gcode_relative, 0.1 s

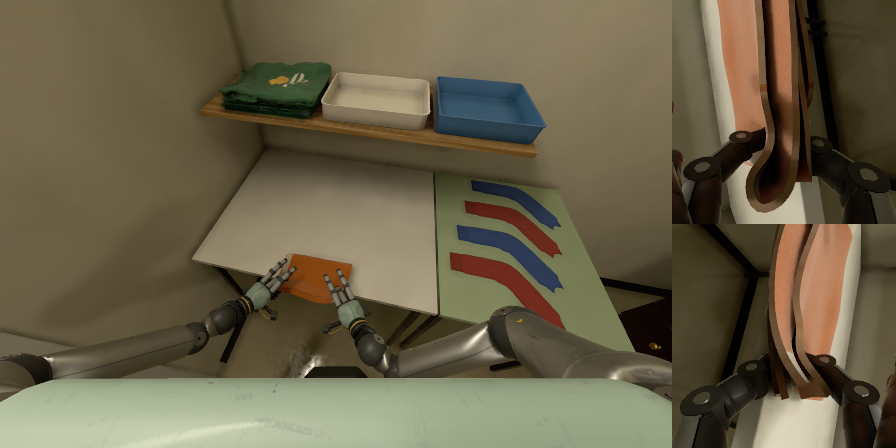R 424 -6 767, 81 38 -45, 41 19 89, 5, tips 0 -11 144, 23 90 140, 0 12 147, -23 90 140. L 465 185 767, 67 -58 -46, -35 31 -89, 8, tips 0 12 144, 23 -87 141, 0 -13 146, -23 -88 140. Base. Head 0 53. Camera 127 1 1555, 61 0 -80, 0 -100 0

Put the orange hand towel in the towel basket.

T1 G91 G1 X1.0 Y-0.1 Z9.4 A-0.4 B0.4 C-0.4 S0.0
T1 M100 (index) 0.0 -1.2 0.5
T1 M100 (ring) 0.0 -1.1 0.5
T2 G91 G1 X1.0 Y0.0 Z10.0 A0.0 B0.0 C0.0 S0.0
T2 M100 (index) 0.0 1.4 0.9
T2 M100 (ring) 0.0 2.1 1.0
